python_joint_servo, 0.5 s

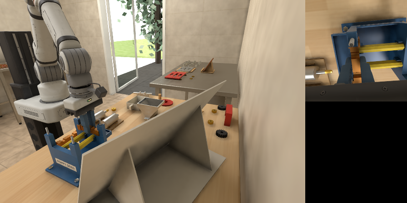R joints 25 30 103 0 47 -23, 540 -219 950, 0 0 -100, -2 -100 0, 14. Torso joints 498. Base. Camera 935 -554 1245, -39 83 -39, 91 41 -2
arm.servo_j([0.429, 0.515, 1.802, 0.002, 0.823, -0.406])
arm.gripper.move(0.014)
torso.move(0.498)
base.move(0.000, 0.000, 0.000)

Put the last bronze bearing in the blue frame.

arm.servo_j([0.430, 0.517, 1.806, 0.002, 0.817, -0.407])
arm.gripper.move(0.025)
